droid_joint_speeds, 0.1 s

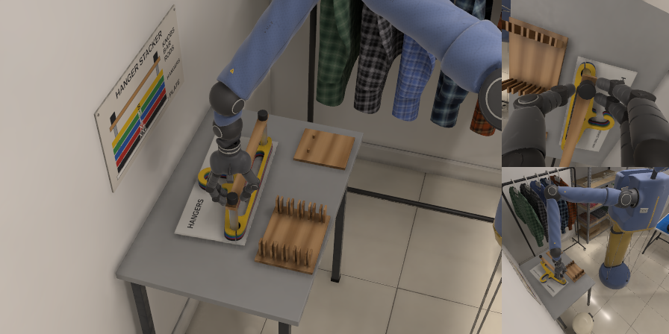R joints 25 103 -71 100 -43 4 136, 335 -857 949, 0 0 -100, 72 -70 0, 34, tips 0 -29 176, 15 28 177, -15 27 178. Torso joints 925. Base. Camera 1211 302 2504, -45 -55 -71, -75 66 -3

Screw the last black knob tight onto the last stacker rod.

[-0.19, 0.03, 0.12, -0.04, 0.10, 0.14, -1.87, 0.76, 0.000, 0.000, 0.000, 0.000, -0.001, 0.010, 0.000, -0.010, 0.000, 0.000, 0.000, 0.000, 0.00]
